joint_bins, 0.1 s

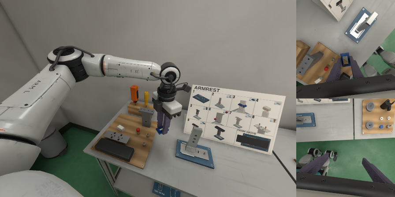R joints -8 115 31 111 -58 100 -148, 344 -375 271, 0 0 -100, 0 -100 0, 128. L joints 112 34 -106 100 -73 84 29, 454 142 139, 0 1 -100, -56 -83 0, 31. Torso joints 316. Base. Head 30 32. Camera 148 44 497, 74 42 -53, 49 -87 0

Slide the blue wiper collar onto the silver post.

128 128 128 128 128 128 128 255 129 115 133 115 132 135 112 1 128 128 128 128 128 128
